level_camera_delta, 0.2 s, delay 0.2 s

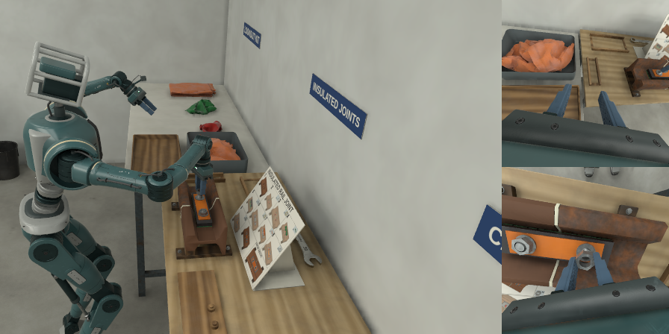R -130 867 1488, -1 100 1, -56 -1 83, 29. L -414 698 1921, 75 66 -1, -1 -1 -100, 50. Base. Camera 1018, 4 45 89, 100 -9 0

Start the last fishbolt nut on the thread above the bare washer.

R499508501500500500488 L500500500 B500500500
